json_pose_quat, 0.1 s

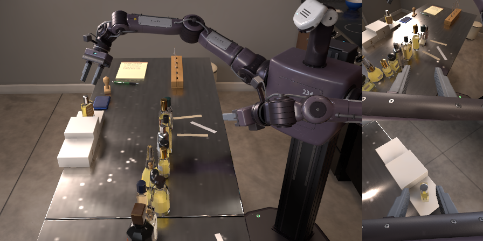R 522 -703 192, 64 13 -75, 21 -98 1, 48. L 440 -55 271, -21 -84 -49, -96 27 -5, 44. Camera 1227 480 855, -61 -58 -54, -69 72 0
{"right": {"position": [0.522, -0.703, 0.192], "rotation": [0.035, -0.931, -0.100, -0.350], "gripper": 0.048}, "left": {"position": [0.440, -0.055, 0.271], "rotation": [0.389, 0.512, -0.695, 0.320], "gripper": 0.044}}

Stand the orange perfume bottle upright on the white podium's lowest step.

{"right": {"position": [0.518, -0.705, 0.209], "rotation": [0.038, -0.932, -0.099, -0.348]}, "left": {"position": [0.440, -0.054, 0.270]}}
